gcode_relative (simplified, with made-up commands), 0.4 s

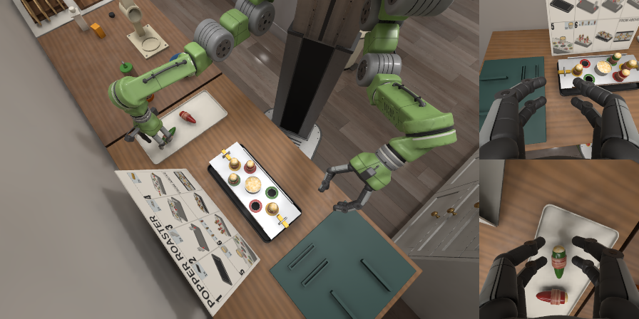R 578 -378 923, 7 0 -100, -2 -100 0, 41, tips 18 -29 147, 18 28 146, -18 29 146, -18 -29 146. L 543 236 1070, 61 -36 -71, -50 -86 0, 41, tips 18 29 146, 18 -28 146, -18 -29 146, -18 29 147. Base. Camera 769 95 1674, -32 -20 -93, -46 89 -3

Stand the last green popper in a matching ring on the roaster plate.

T1 G91 G1 X-1.5 Y0.9 Z-25.5 A-0.2 B-0.2 C-0.9 S39.9
T1 M100 (thumb) 0.0 2.1 -0.5
T1 M100 (index) 0.0 -1.1 0.0
T1 M100 (middle) 0.0 -1.6 0.2
T1 M100 (ring) 0.0 2.1 0.1
T2 G91 G1 X0.0 Y0.0 Z0.0 A0.0 B0.0 C0.0 S40.9
